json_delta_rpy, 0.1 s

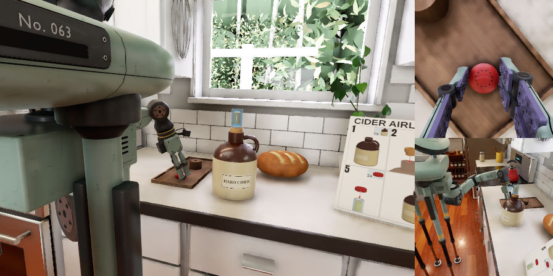R 690 22 33, 27 -24 -93, -67 -75 0, 39. Base. Camera -143 -344 338, 93 30 -19, 31 -95 3

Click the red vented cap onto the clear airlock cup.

{"arm": {"position": {"x": -0.1, "y": -0.1, "z": 5.8}, "grip": 0.19}}
